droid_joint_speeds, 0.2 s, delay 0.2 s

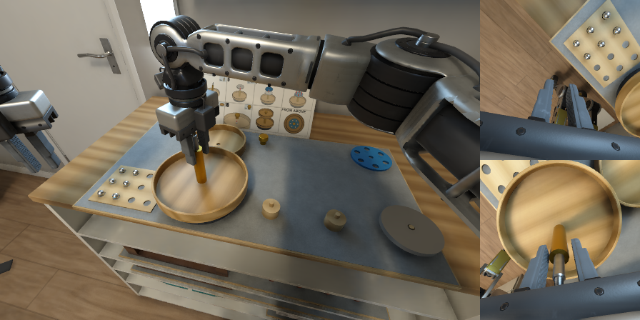R joints 97 -2 -89 67 -84 94 -166, 467 69 143, 1 0 -100, 82 -57 0, 32. L joints 117 67 -107 103 -78 95 -127, 419 340 170, -1 0 -100, 31 -95 0, 20. Torso joints 391. Base. Camera 124 -4 422, 75 -4 -66, -5 -100 0

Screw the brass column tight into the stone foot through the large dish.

[0.00, 0.00, 0.00, 0.00, 0.00, 0.00, 0.00, 0.91, 0.00, 0.00, 0.00, 0.00, 0.00, 0.00, 0.00, 0.82, 0.000, 0.000, 0.000, 0.00]
